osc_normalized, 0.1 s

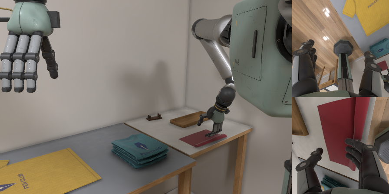R 88 -565 51, 27 -31 -91, -60 68 -41, 60, tips 0 -57 145, 23 21 146, 0 21 146, -23 21 147. L 604 125 439, 0 0 -100, 0 -100 0, 126, tips 0 76 145, 23 -74 147, 0 -74 147, -23 -74 147. Base. Camera 354 606 521, 5 -97 -24, -100 -5 0

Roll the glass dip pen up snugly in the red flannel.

[-0.007, 0.005, -0.016, 0.062, 0.050, 0.001, 0.03, 0.000, 0.000, 0.000, 0.000, 0.000, 0.000, 0.000, 0.000, 0.000, 0.000, 0.000, 0.000, 0.000, 0.000, 0.000, 0.000, 0.000, 0.000, -1.00, 0.000, 0.000, 0.000, 0.000, 0.000, 0.000, 0.000, 0.000, 0.000, 0.000, 0.000, 0.000, 0.000, 0.000, 0.000]
